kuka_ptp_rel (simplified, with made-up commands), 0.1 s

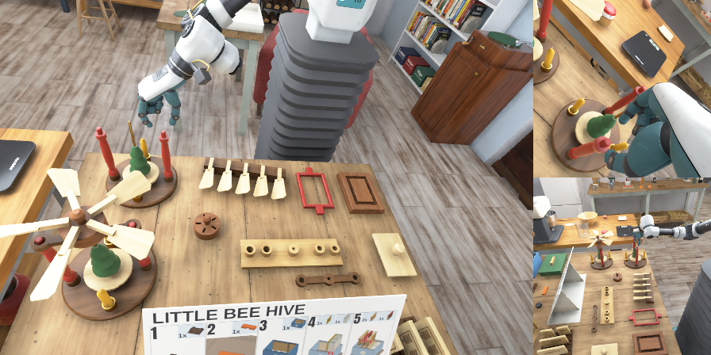R joints 3 50 109 14 -103 83, 384 -531 239, 0 0 -100, 21 -98 0, 23, tips 15 21 124, 15 73 125, 6 43 74, -10 40 66, -21 39 59. Torso joints 441. Base. Camera 975 -425 714, -64 21 -74, 13 98 17

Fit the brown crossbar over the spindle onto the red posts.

PTP_REL {A1 0.05, A2 -0.04, A3 -0.09, A4 -0.02, A5 0.04, A6 -0.06}
GRIP(22.5)
SET_base({forward -0.6, left -1.8, turn_left 1.03})
